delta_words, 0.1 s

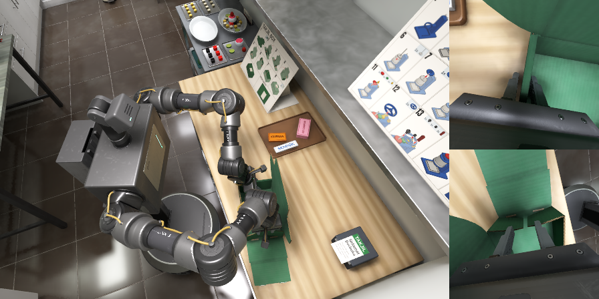R 65 1095 307, 1 100 -1, -99 1 -11, 43. L 52 1153 527, 41 91 11, 7 9 -99, 24. Base. Camera 1183, -7 84 54, 100 9 0

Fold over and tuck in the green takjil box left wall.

R right 1 down 11 near 3 tipleft 1 open 1 L right 5 down 18 near 2 tipaway 1 ccw 2 tipright 4 close 1 B500500500
